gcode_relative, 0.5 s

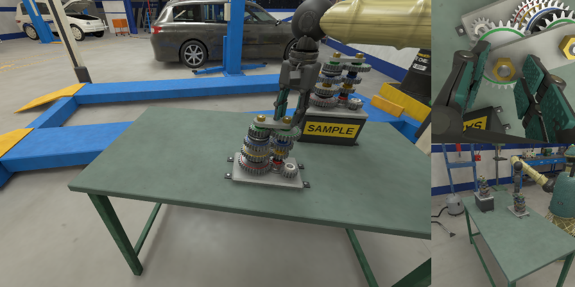R 587 -324 226, 0 1 -100, 83 55 0, 40. Base. Head -11 35. Camera 136 -18 481, 80 -16 -58, -20 -98 0

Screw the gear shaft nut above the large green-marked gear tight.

G91 G1 X-7.3 Y1.9 Z38.6 A0.0 B0.0 C0.0 S52.5
